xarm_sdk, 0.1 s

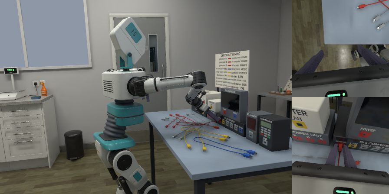R 623 -278 47, 70 -26 -67, -34 -94 0, 22. L 388 315 147, 10 -2 -99, -21 -98 0, 128. Base. Camera -503 -1241 444, 49 86 -15, 86 -50 -5
right.set_servo_cartesian([622.8, -278.2, 46.7, -180.0, -48.1, -20.1])
right.set_gripper_position(146)
left.set_servo_cartesian([387.7, 314.6, 147.3, 180.0, -6.0, -12.0])
left.set_gripper_position(850)
base.move(0.0, 0.0, 0.0)

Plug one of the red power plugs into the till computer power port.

right.set_servo_cartesian([621.6, -278.0, 47.4, -180.0, -48.1, -20.2])
right.set_gripper_position(169)
left.set_servo_cartesian([387.5, 314.7, 147.3, 180.0, -6.0, -12.0])
base.move(-0.1, 0.0, 0.0)
